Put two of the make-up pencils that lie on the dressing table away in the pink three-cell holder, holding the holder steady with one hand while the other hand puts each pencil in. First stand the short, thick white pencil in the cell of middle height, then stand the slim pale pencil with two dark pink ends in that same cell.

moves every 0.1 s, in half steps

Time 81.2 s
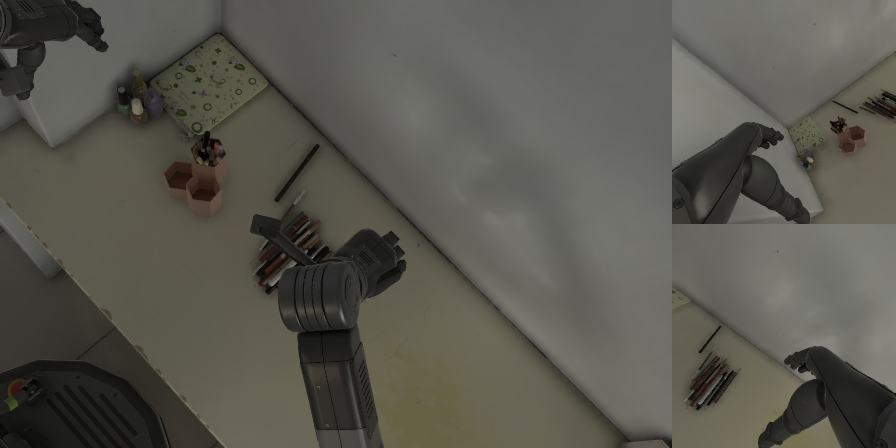C568 R541729317500600500571500570096t515488623i521606624m504606625r487607622l472604602e541721233 L445713376500600500429500430096t515512623i521394624m504394625r487393622l472396602e349667349

R499498499 L499498499
Rm500498500
Ri498500500m500481499r500489501l500498501
Ri496500500m500456485r500458494l502476507
Ri495500500m502445462r502437467l506446496
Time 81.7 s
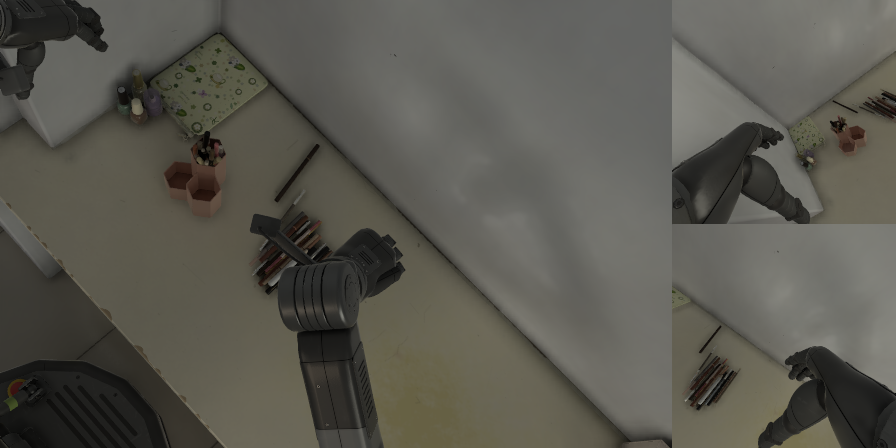C568 R541729317500600500571500570085t515488623i518605624m504571617r487576620l473588608e541721233 L445713376500600500429500430096t515512623i521394624m504394625r487393622l472396602e349667349

Rm502460457r503450448l507440468
Ri498500500m502483470l505462455
Rl501489465
Rm500499494l500500486
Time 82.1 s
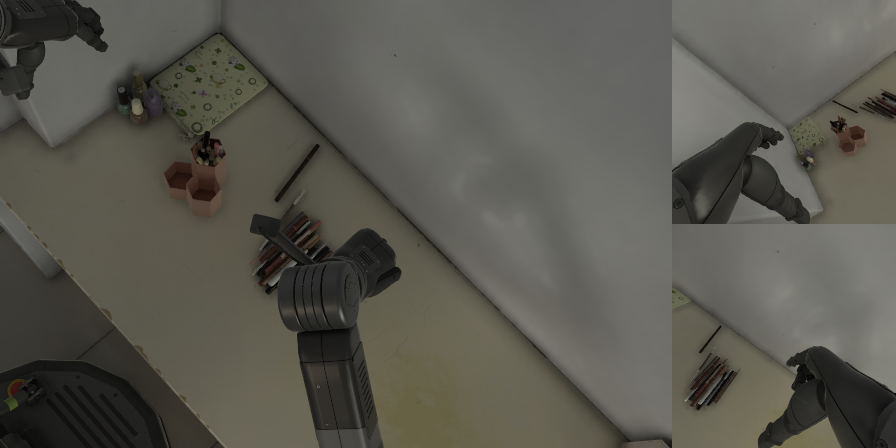C568 R541729317500600500571500570071t515488623i516605624m506544579r490539571l479538566e541721233 L445713376500600500429500430096t515512623i521394624m504394625r487393622l472396602e349667349

R500498497i500499500m500500495r500501495l500501494 Lm500501500r500501500
R500504497503506505500t500506501i500494501 L504502487497500497500t500494501i500506501m500506500r500506500l500504502
R500514494505516515500t500511501i500489501 L508512473491500489500t500489501i500511501m500512500r500512500l500509504
R500522494507524525500t500512501i500486498 L513522455485500484500t500492501i500507501m500512500r500512500
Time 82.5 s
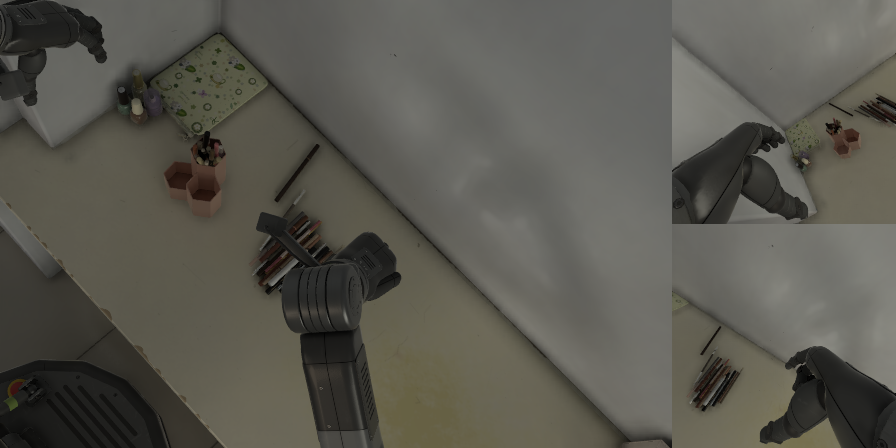C568 R541732316493600502575504566058t515496624i515596625m506544574r490540566l478539560e541722233 L446714373504600496429500430086t515504624i521403626m504403625r487402622l472402605e348668349

R500524494507528528500t500510499i500486492 L514528445482500481500t500494500i500505500m500505500r500505500
R498524496509530529500t500510493i500487484 L512534438482496478500t500498500i500501500r500503500l501502502
R500524494507532528500t500513486i501489486 L508540434482492478500t500491501i500505500m500501500
R500524494507532528500t500511484i501490491 L499548441485488478500t500498500i500502500m500502500
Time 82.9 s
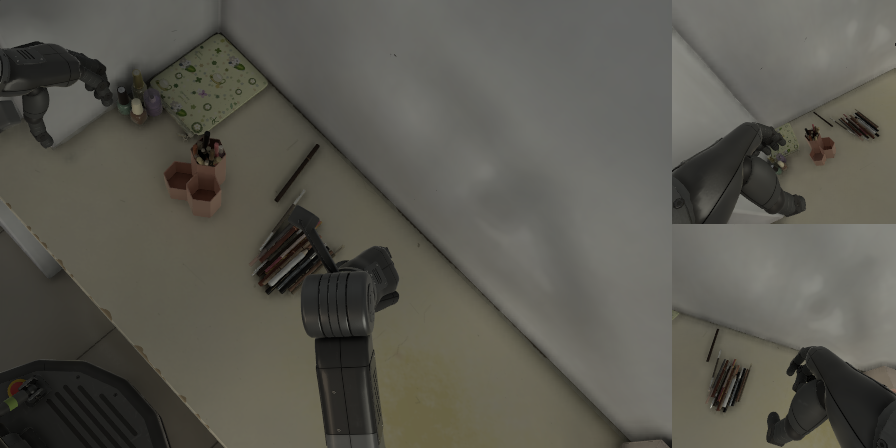C568 R540737316475596511586517549033t516512614i516578609m506544574r490540566l478539560e541726231 L449722361518597485432501427076t515497625i521407626m504406625r488407622l473405607e344671350

R498522496506530527500t501510489i501490498e501508487 L494556452489486479500t500495500
R498524496506532527500t501511495i501490500e502502483 L491560468489490477500t500490500i500504500m500503500
R498522496506532527500t501510498i501488500 L493554483490498475500t500502500i500500499m500501500
R498522496504532528500t501510499i501494499 L498550493489504474500i500499500
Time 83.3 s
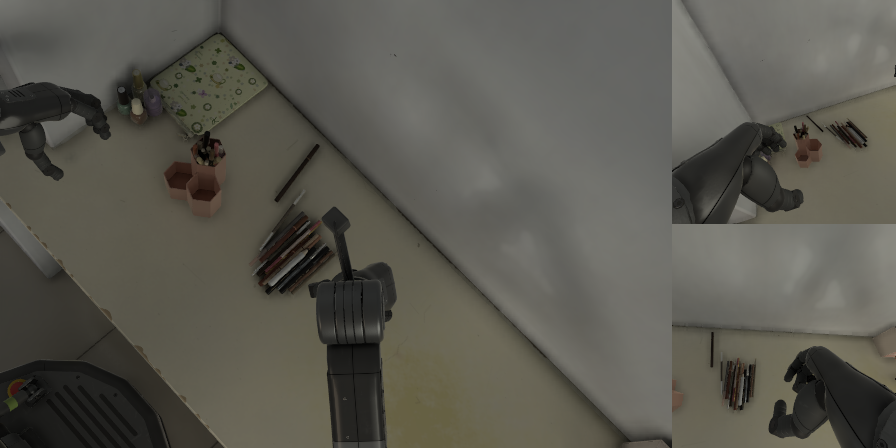C568 R539741316463591520590530533017t517523607i517566608m506543574r490540566l478539560e542728229 L449732355533592480436506423067t515492625i521410625m504409625r488407622l473406607e339678352

R497520497503532527500t501507500i501494500 L503544500491506474500m500499500
R498522496501534525500t501505500 L504542501491508474500
R498520496503534524500t500501500i500499500 L504540504491510474500
R496520496503534524500t500501498i501494497m500500499r500500498l500501498 L503538503492508476500
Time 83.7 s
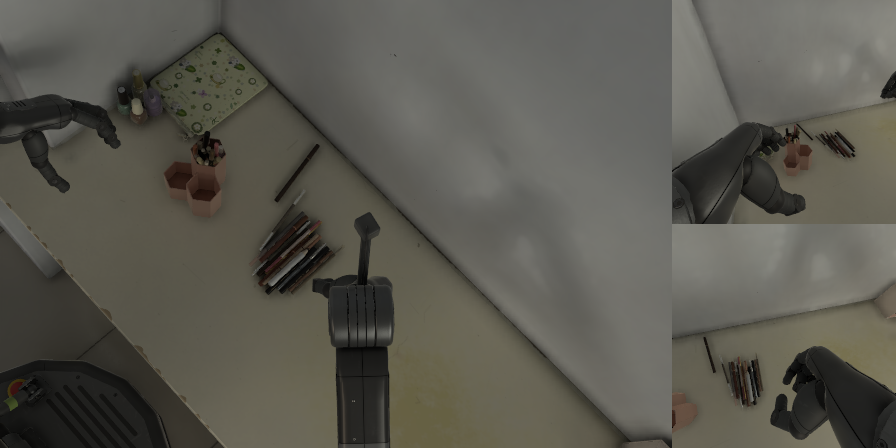C568 R539746316452582533588547511007t517530607i518561608m506543574r490540566l478539560e542731228 L451741356549582471433514427076t515498625i521407626m504408625r488407622l473406607e333695358

R494520497501534525500t500499500i500500499m500501500r500500499l500501500 L503540503494506476500
R494520497500534524500t500501500i500499500m500500501 L504542501494506476500
R494520497500534524500t500506499i500496499m500500499r500500499l501500499 L504544501494504476500
R494518497498534523500t500502500i500501501m500500501r500500501l501500500 L503544500494502476500
